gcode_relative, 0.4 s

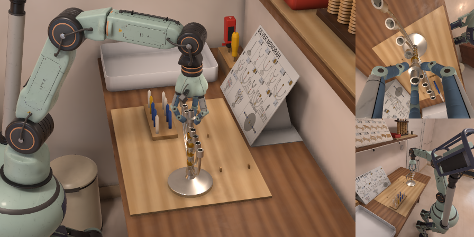R 431 -192 258, 0 0 -100, -48 88 0, 29, tips 0 -23 146, 20 12 146, -19 11 147. Base. Camera 26 -1601 1201, 21 81 -54, 97 -25 0

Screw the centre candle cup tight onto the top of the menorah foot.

G91 G1 X0.2 Y0.2 Z-0.8 A0.0 B0.0 C-1.8 S11.0
M100 (thumb) 0.0 7.8 -3.5
M100 (index) -10.9 -6.2 -5.3
M100 (middle) 11.1 -6.3 -6.4
